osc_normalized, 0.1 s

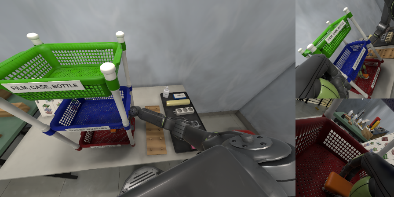R 483 78 37, 10 35 -93, 26 89 37, 32, tips 15 21 124, 24 68 125, 6 68 125, -10 42 56, -22 42 51. L 198 423 500, 15 -27 -95, -48 82 -30, 0, tips 21 -44 80, 17 -48 124, 6 -44 74, -10 -40 66, -22 -39 59. Base. Head -22 48. Camera 94 -27 691, 62 -25 -74, -38 -93 0

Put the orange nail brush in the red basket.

[0.001, 0.001, 0.005, 0.000, 0.000, 0.000, 0.25, 0.000, -0.019, 0.001, 0.001, 0.019, 0.000, 0.000, 0.016, 0.001, 0.000, 0.000, 0.000, 0.000, 0.000, 0.000, 0.000, 0.000, 0.000, 0.000, 0.000, 0.000, 1.00, 0.000, 0.000, 0.000, 0.000, 0.000, 0.000, 0.000, 0.000, 0.000, 0.000, 0.000, 0.000, 0.000, 0.000, 0.000, 0.000, 0.000, 0.000, 0.000, 0.000]
